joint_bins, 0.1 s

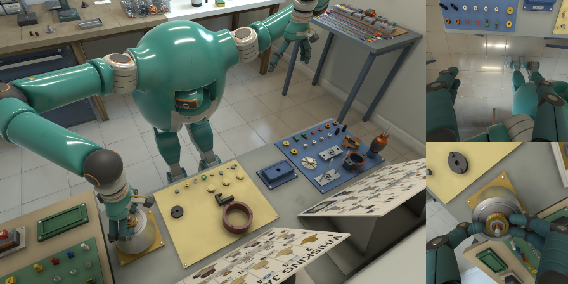R joints 114 92 -88 107 -78 82 -110, 485 -347 86, 0 -1 -100, 86 -50 0, 38, tips 0 -28 130, 12 27 131, -12 27 131. L joints 110 116 -38 134 -42 109 -31, 259 314 274, 0 0 -100, 0 -100 0, 126, tips 0 75 145, 12 -74 147, -12 -74 147. Torso joints 387. Base. Camera 849 -295 709, -61 32 -72, 46 89 1

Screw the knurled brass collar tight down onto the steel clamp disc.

125 128 132 128 128 130 85 77 128 128 128 128 128 128 128 128 128 128 128 128 128 128 128 128 255 128 128 128 128 128 128 128 128 128 128 128 128 128
